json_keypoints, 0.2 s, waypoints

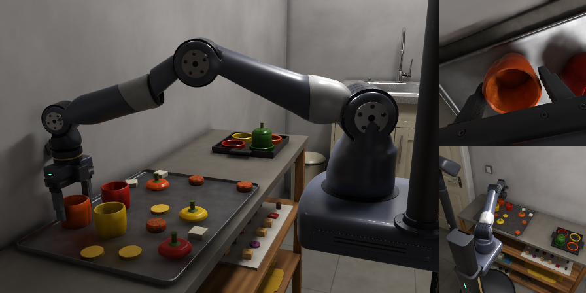R 691 207 45, -1 0 -100, -4 -100 0, 77. Base. Camera -3 917 461, 38 -88 -28, -92 -39 -3
{"arm": {"points": [692.1, 206.7, 165.5, 693.4, 255.3, 45.5, 689.2, 158.1, 45.5]}, "base": [0.0, 0.0, 0.000]}

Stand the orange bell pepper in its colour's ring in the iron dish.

{"arm": {"points": [691.9, 206.6, 165.6, 693.1, 250.3, 45.7, 689.4, 163.1, 45.5]}, "base": [-0.1, -0.2, 0.000]}
